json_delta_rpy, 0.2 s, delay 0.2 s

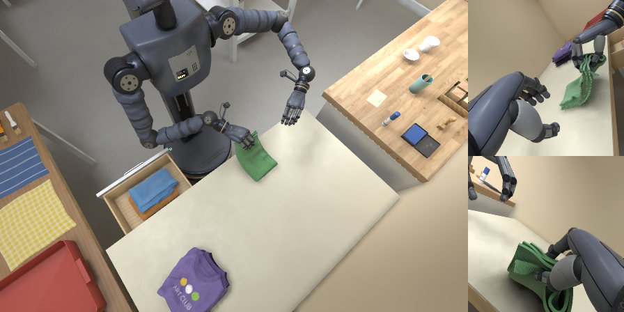R 468 76 900, 57 30 -76, 72 26 64, 8, tips 16 29 125, 22 52 126, 9 51 127, -12 48 122, -27 49 109. L 488 265 941, 24 -47 -85, -39 75 -53, 47, tips 15 -16 124, 21 -78 126, 4 -77 126, -13 -78 122, -28 -80 109. Base. Camera 760 -291 1839, -29 26 -92, 64 77 2

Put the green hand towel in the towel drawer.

{"right": {"position": {"x": 23.1, "y": -11.5, "z": 21.0}, "rotation": {"roll": -0.7, "pitch": 3.9, "yaw": 3.4}, "grip": 0.00}}
